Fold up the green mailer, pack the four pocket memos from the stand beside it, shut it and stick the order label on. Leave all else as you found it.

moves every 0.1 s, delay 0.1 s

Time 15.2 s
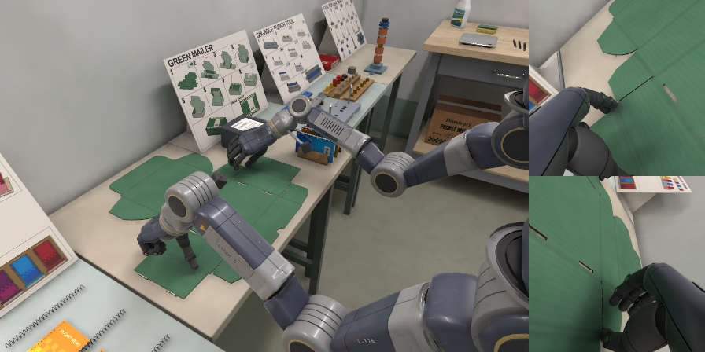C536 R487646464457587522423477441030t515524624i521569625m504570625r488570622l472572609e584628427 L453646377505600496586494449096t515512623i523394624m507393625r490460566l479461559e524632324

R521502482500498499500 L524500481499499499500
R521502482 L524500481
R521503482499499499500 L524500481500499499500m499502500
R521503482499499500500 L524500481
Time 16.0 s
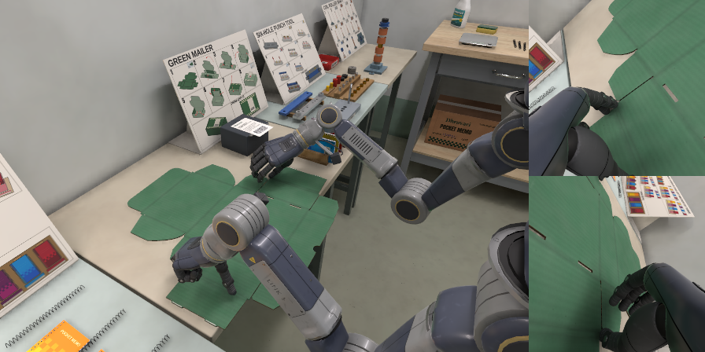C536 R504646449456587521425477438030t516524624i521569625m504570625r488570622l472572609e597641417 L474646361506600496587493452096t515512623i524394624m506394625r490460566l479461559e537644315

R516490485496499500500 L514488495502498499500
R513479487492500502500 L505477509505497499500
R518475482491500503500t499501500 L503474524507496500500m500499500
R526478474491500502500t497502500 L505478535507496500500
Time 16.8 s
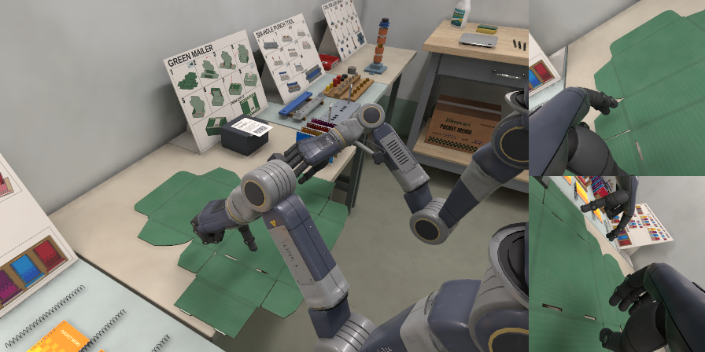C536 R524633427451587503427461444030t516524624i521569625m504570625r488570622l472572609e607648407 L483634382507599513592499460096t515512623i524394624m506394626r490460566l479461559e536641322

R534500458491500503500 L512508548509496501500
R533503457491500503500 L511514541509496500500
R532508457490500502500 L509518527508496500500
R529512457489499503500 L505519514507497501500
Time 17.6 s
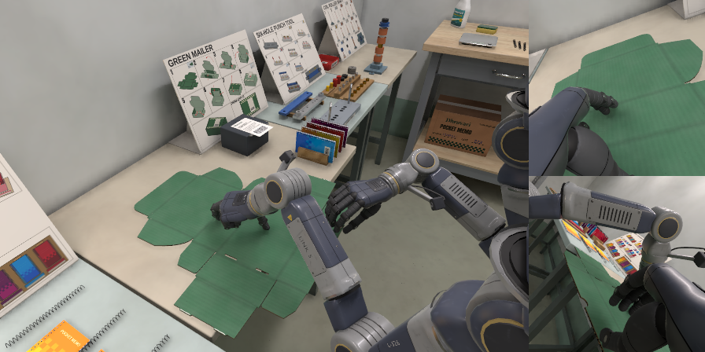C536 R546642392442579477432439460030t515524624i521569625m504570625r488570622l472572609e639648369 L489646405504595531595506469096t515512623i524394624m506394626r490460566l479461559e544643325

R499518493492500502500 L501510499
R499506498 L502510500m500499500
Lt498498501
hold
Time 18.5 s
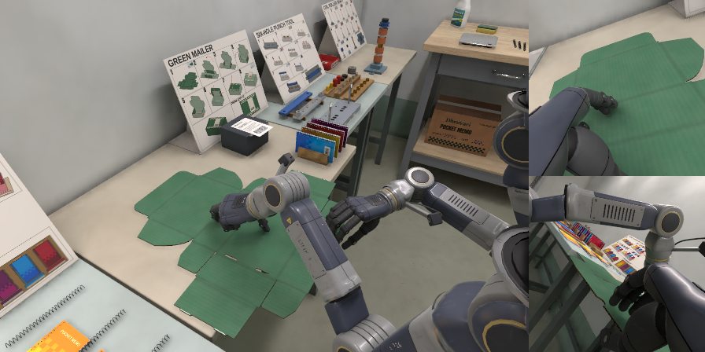C536 R546648389440574470433433467030t515524624i521569625m504570625r488570622l472572609e643645363 L488647404504595532595506469096t516514622i524394624m506394625r490460566l479461559e545643324

Lt498495502
Lt498494502
hold
hold
R492499504 L499510502499501500500
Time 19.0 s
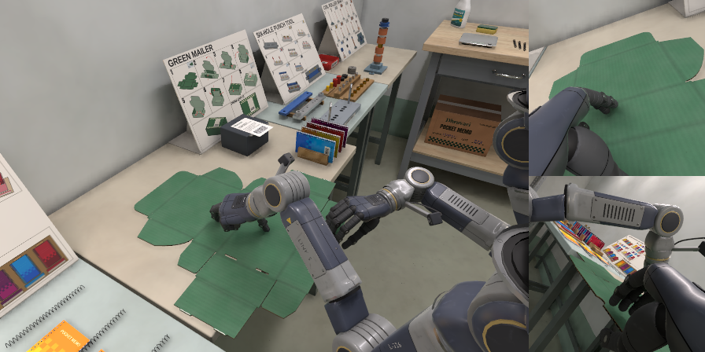C536 R546648389440574470433433467030t515524624i521569625m504570625r488570622l472572609e643645363 L488647405504595531595506469096t516514623i524394624m507393625r490460566l479461559e545643324

R484497507500501500500 L497510504499502500500t497494502m500500501
R484496507 L497510504
R488494506500502500500 Lt498491502
R492489504501505498500t499501500 L500510500499501500500t499490503m499501501
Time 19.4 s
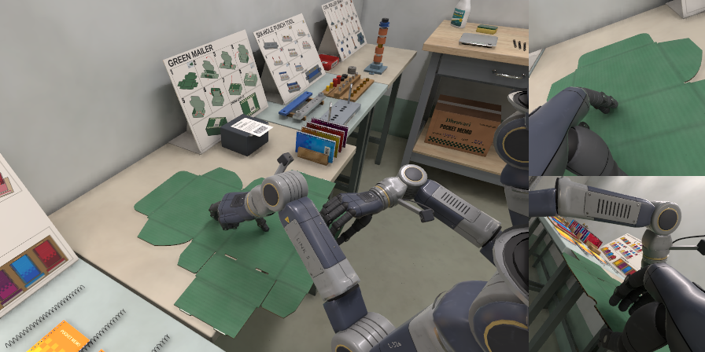C536 R541647392440574471433433467031t516523625i521569625m504570625r488570622l472572609e640648368 L487647406504595531594506467096t514516622i524394624m507392625r490460566l479461559e544643325

R494484502502508495500t498503499
R493483501503511493500t497505499 Lt498491503m499503501
R492484502503514492500 Lm499504501
R491484503503515492500t496509499 Lm499505501
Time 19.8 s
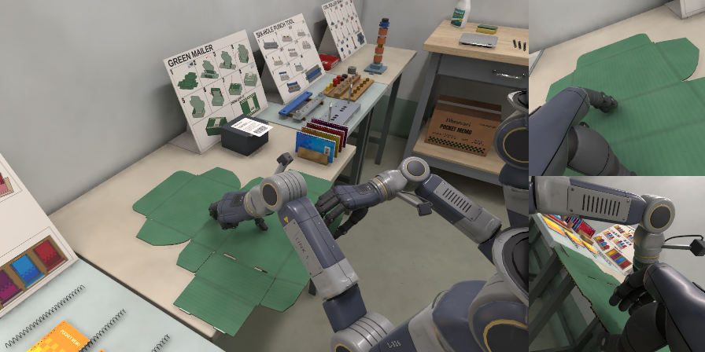C536 R538642393443579479425439474036t517519625i521569625m504570625r488570622l472572609e640648370 L487647406504595531594507467096t516513622i524394624m507391625r490460566l479461559e544643325

R490485504503514492500t496510498 Lt496491503
R488486505502514492500t497511498 Lt497490502m499506501
R487488507501515491500t498511498
R487489507501515491500t498511498 Lm498507501
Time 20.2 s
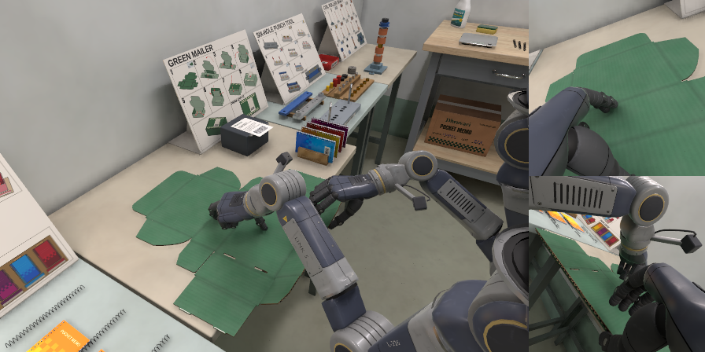C536 R535636395451587493414450489033t515521624i521569625m504570625r488570622l472572609e637650376 L487647406505595531594506467096t516513622i524394624m507391625r490460566l479461559e544643325

R486491508501514491500
R485493509500514491500t499510499 Lm498508501
R484494509500515491500 Lt496492502m498509501
R484496509500515492500 Lt496495501
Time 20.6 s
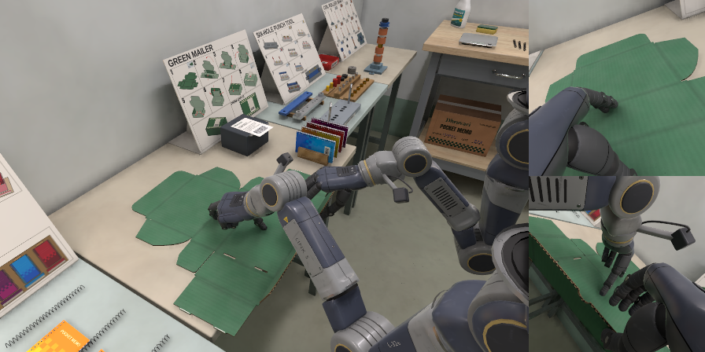C536 R529633399463593503408463508030t514525624i521569625m504570625r488570622l472572609e624652390 L487647406504595531594507467096t516512622i524394624m506391625r490460566l479461559e544643325

R483498510499514494500t500507499 Lt495498500m499509502
R481501512500510501500 Lt495501499m499509502
R479504513503506508500t500505499 Lt495503499m499509502
R480510513504502511500
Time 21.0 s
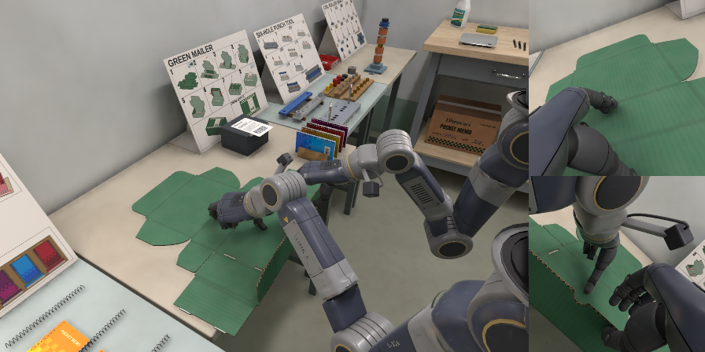C536 R522632404470595508409468527028t514527624i521569625m504570625r488570622l472572609e611651398 L487647406504595532594507467096t515513621i524394624m506393625r490460566l479461559e544643324

R482514511504500512500t500504499 Lm499508502
R489510507 Lt494500499m499508502
R498503501t500503499
R508494495498500494500
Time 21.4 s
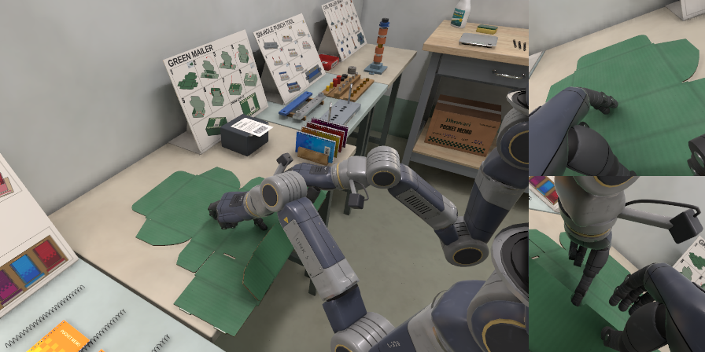C536 R515635408457589513415455526028t515526624i521569625m504570625r488570622l472572609e618652393 L487647406503595532594508467096t515514621i524394624m506393625r490460566l479461559e544643324

R519486489496499488500t500503499e476496518
R524487485497496489500e482496515
R524493485498493492500t501500500
R520494487499492495500
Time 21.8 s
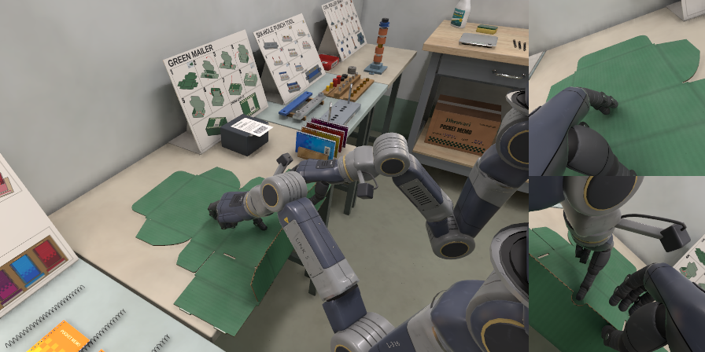C536 R522631404467594509410466526027t515528624i521569625m504570625r488570622l472572609e612651398 L486647406503595532594508467096t515515620i524394624m506394625r490460566l479461559e544643324

R515492491500494497500t500499500
R506489496499497496500t500499500
R497488501498501493500t500498500
R486492507498503491500t500498500
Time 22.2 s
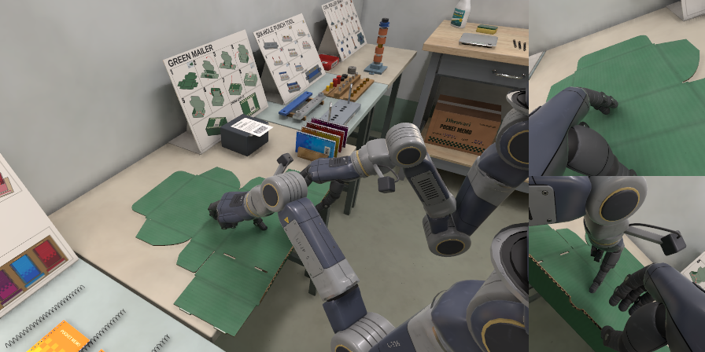C536 R528628400472596505406472519027t515527624i521569625m504570625r488570622l472572609e609650400 L487647406503595532594508467096t515514620i524394624m506394625r490460566l479461559e544643324

R478497511499503492500
R484499508499501495500
hold
R501499500
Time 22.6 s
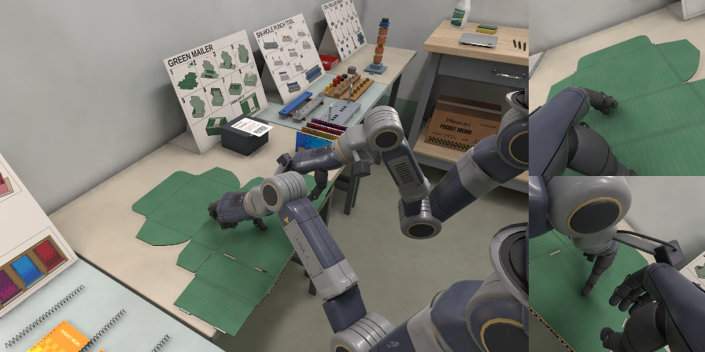C536 R521626404483598504404483523029t515525624i521569625m504570625r488570622l472572609e596644408 L486647406503595532594508467096t515515620i524394624m506394625r490460566l479461559e544643324

hold
hold
hold
R500500499
R500501499
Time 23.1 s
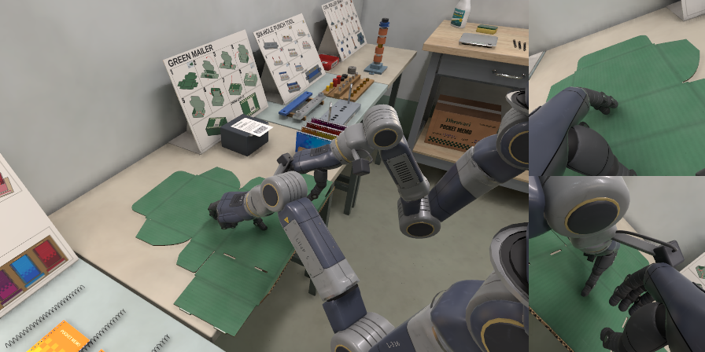C536 R522626404483598503404483523029t515525624i521569625m504570625r488570622l472572609e596644408 L487647406503595532594508467096t515515620i524394624m506394625r490460566l479461559e544643324

Lm498507501
R500500499
Lt495500499
hold
R496501497500500499500t500490500i500510500m500509500r500509500l500509500 L502502494500502494500m499507502
R489504493500499498500t500483500i500516500m500515500r500515500l500515500 L500489489504503488500
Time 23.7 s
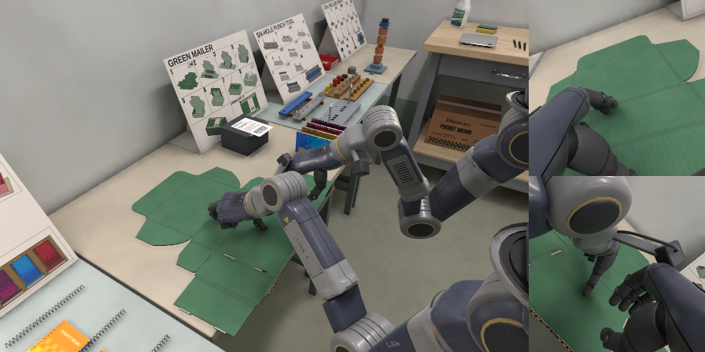C536 R521626404483598503404483523029t515525624i521569625m504570625r488570622l472572609e596644408 L487647406503595532594508467096t515514620i524394624m506394625r490460566l479461559e544643324

R485507489500499498500i500514500r500514500 L496478481507504484500t499500501
R484508489500499498500t500492500m500508500 L493470472508504484500t504499503m500501500
R485509489500498497500l500502500 L492471464508504484500t504498503m501495499
R486511490499498497500 L490474458508504483500m501494498
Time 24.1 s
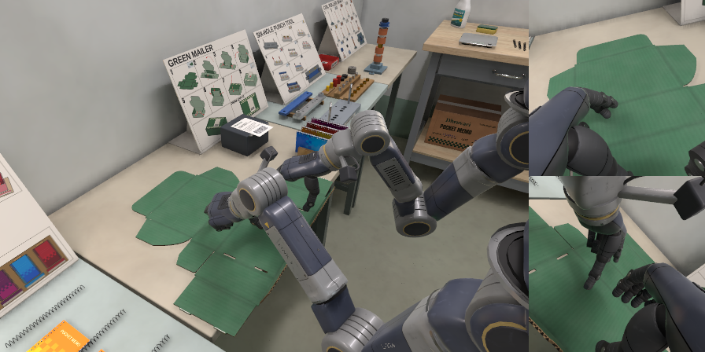C536 R515629401486599503403486521060t515509624i521584626m504584625r487585622l472587609e593643408 L486639399523589539592492463096t512514621i524394624m505400627r490460566l479461559e540641325

R488514491499498497500 L488478454508504483500
R489516493499497497500 L486481452508505484500t501500500
R492518495500497497500 L483485452508505484500m500499500
R495519496500498497500 L481488455508504484500
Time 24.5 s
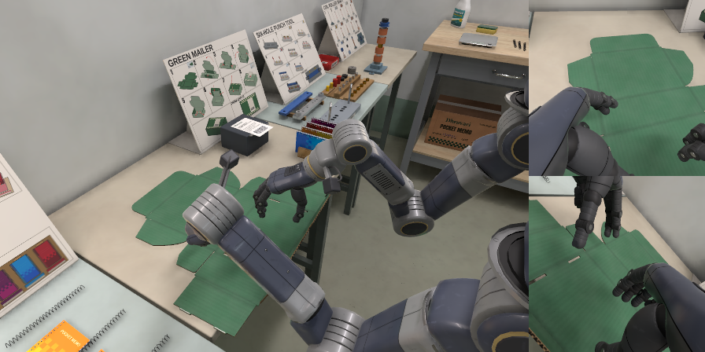C536 R510635397492600501402492518062t515508624i521585625m504586625r487586622l472588610e591642407 L481629380547575547586475455096t514513623i524394624m506394625r490460566l479461559e532638323

R499519497499498498500 L479493460508504484500
R503518497499499499500 L477498466508504484500
R508513496500500499500 L475502475508504484500
R511507495 L474506485508504485500
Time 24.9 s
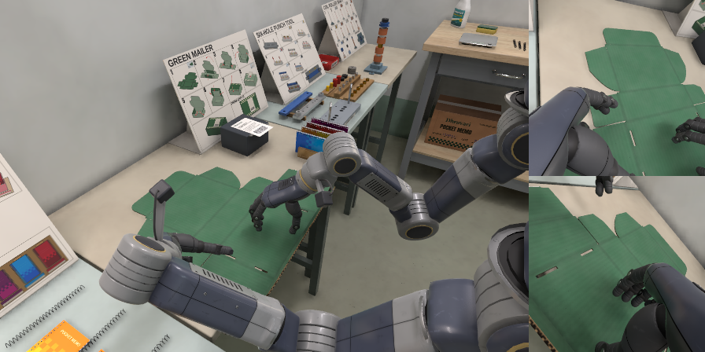C536 R509643395495600500401495515062t515508624i521585625m504586625r487586622l472588610e594644405 L472625363566555551575461446096t515513623i524394624m506394625r490460566l479461559e521631319

R508505497 L480506493506502489500
R501506500500500498500 L491503498
R498505502502500501500 L499500500500500499500
R500503501505500508500 L502500501
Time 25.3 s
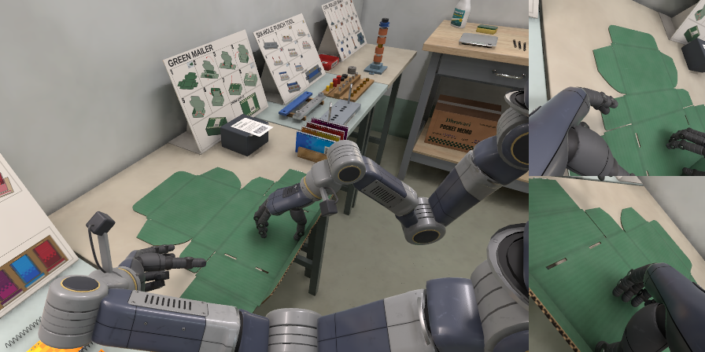C536 R511646394497600501401497515062t515508624i521585625m504586625r487586622l472588610e597645404 L464626359576539553565454440096t515513623i524394624m506394625r490460566l479461559e513625316

R503503499507500513500t500502501
R504503499508500515500t499503501
R504504499508500515500t499504501i500501500
R503504499508500515500m500500501
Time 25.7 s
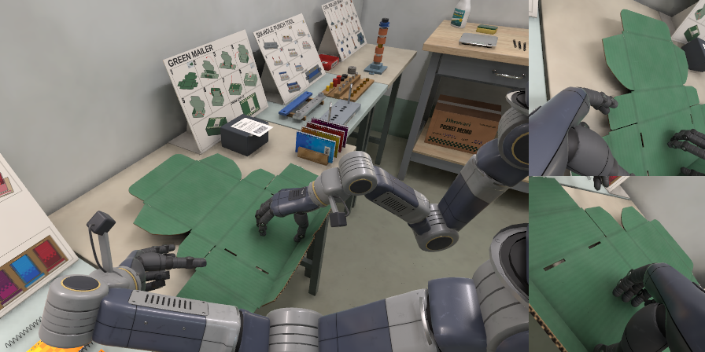C536 R511646394481598510403480514065t516505624i521585625m504585625r487586622l472588610e605649400 L464626359576539552565454440096t515513623i524394624m506394625r490460566l479461559e513625316

R503505500509500515500t499505500i500499500m500499500
R503505500509500515500t500509500i500496500m500499500
R503505500509500515500t500514500i500493500m500498500
R503505500509500515500
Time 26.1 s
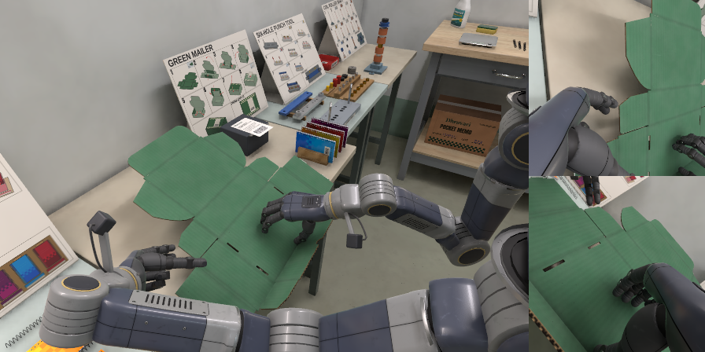C536 R512645393461589522410458510065t516505624i521584625m504585625r487586622l472588610e620652392 L464626359576539552565454440096t515513623i524394624m506394625r490460566l479461559e513625316

R502505501507500512500i500497500
Rt500509499i500499500
Rt500506499i500502500m500501500
Rt500504500
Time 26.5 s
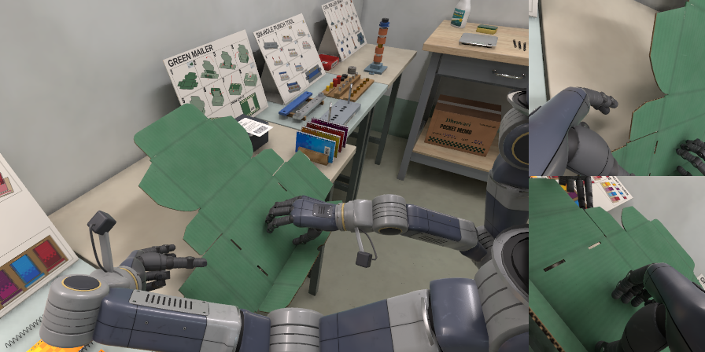C536 R513645393448580529417444505058t515509625i521580625m504583625r487586622l472588610e631652386 L464626359576539552565454440096t515513623i524394624m506394625r490460566l479461559e513625316

Rt500503500i500503500
hold
Rt500502500m500502500
Ri500503500
Rt500502500 L500500501
Rm500501501
Rt500501501
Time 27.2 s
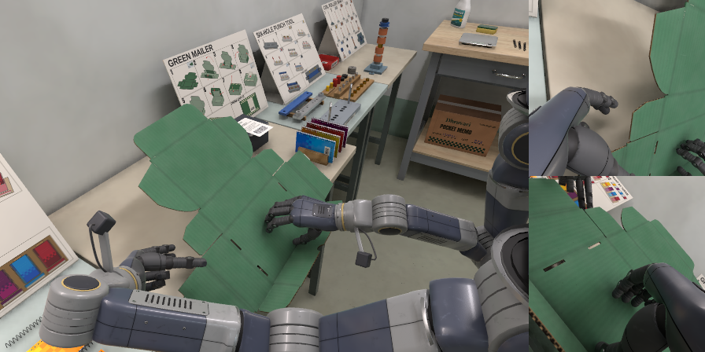C536 R513645393448580529417444505060t515508624i521582625m504584625r487586622l472588610e631652386 L464626359576539552565454440096t515513623i524394624m506394625r490460566l479461559e513624316

Ri500502500
R498505503 L503499502
L511499510
L519499518
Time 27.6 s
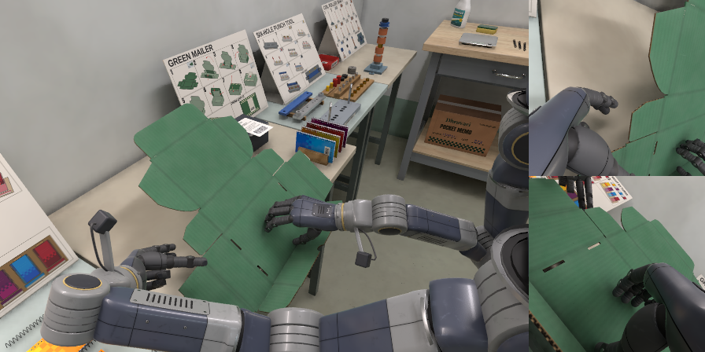C536 R513645393448580530417444505061t515507625i521584625m504583625r487586622l472588610e631652386 L465626360576539553565454440096t515513623i524394624m506394625r490460566l479461559e513625316

Rt500502500 L520495516e512512502
L517490508e507509495
L516481500e503506490
L518474496500500500500e499505482
